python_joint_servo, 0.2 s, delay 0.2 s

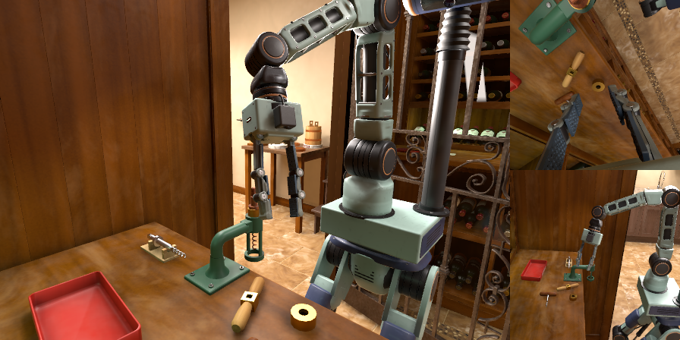R joints 3 -1 -7 117 25 57 -96, 442 31 160, 21 33 -92, -95 30 -11, 50. Torso joints 340. Base. Camera 821 350 338, -69 -69 -23, -71 71 0
arm.servo_j([0.049, -0.012, -0.119, 2.040, 0.438, 0.995, -1.668])
arm.gripper.move(0.050)
torso.move(0.340)
base.move(0.000, 0.000, 0.000)

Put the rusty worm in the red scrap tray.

arm.servo_j([0.076, -0.036, -0.146, 2.058, 0.476, 1.012, -1.689])
arm.gripper.move(0.047)
